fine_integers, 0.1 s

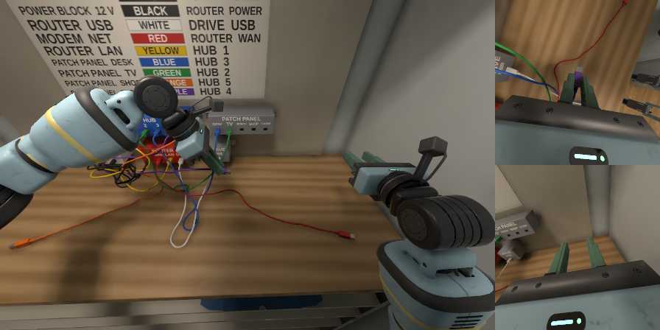R 530 -270 212, 98 0 -20, 0 -100 -1, 34. L 534 74 176, 6 -46 -89, -99 -14 1, 14. Base. Head 0 40. Camera 188 0 475, 76 0 -64, 0 -100 0
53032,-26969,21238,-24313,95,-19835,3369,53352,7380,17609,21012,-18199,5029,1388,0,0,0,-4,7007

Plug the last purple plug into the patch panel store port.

53029,-26962,21240,-24313,95,-19835,3369,53399,7085,17657,21028,-18128,5077,25,0,-16,0,-4,7001
